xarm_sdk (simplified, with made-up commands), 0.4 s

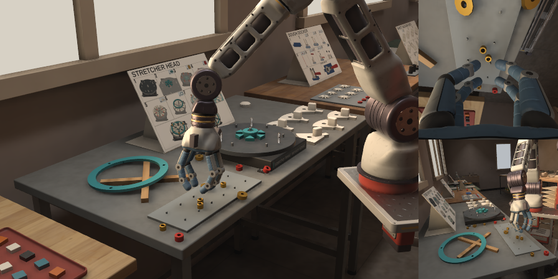R 841 73 75, 11 14 -98, -82 57 -1, 25, tips 18 -20 147, 18 20 147, -18 20 147, -18 -20 146. Base. Camera 954 1147 584, -12 -93 -34, -99 14 -2
arm.set_servo_cartesian([841.2, 72.5, 74.8, -179.6, 10.0, -124.7])
arm.set_gripper_position(165)
arm.move_thumb(18.5, -20.4, 146.7)
arm.move_index(18.4, 20.1, 146.6)
arm.move_middle(-18.4, 20.1, 146.5)
arm.move_ring(-18.4, -20.1, 146.4)
base.move(0.0, 0.0, 0.0)

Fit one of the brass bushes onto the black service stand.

arm.set_servo_cartesian([848.8, 84.4, 62.4, -179.5, 10.4, -123.2])
arm.move_thumb(18.5, -20.0, 146.8)
arm.move_index(18.4, 20.2, 146.6)
arm.move_middle(-18.4, 20.3, 146.5)
arm.move_ring(-18.4, -20.2, 146.3)
base.move(-0.1, -0.1, 0.0)
